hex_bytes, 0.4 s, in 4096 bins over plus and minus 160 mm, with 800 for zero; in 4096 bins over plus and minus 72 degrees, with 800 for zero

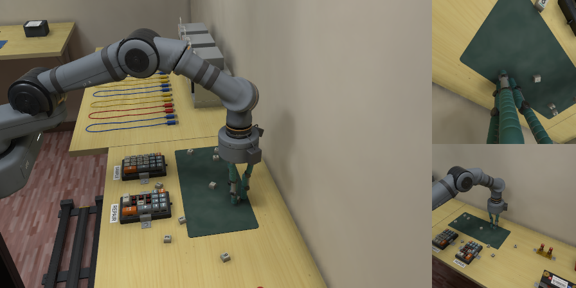R 51 668 780, 0 100 0, -100 0 -8, 21. Base. Camera 687, 0 54 84, 100 1 0

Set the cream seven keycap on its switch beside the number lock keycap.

7F386369B7FD7FF78FDE7800800800
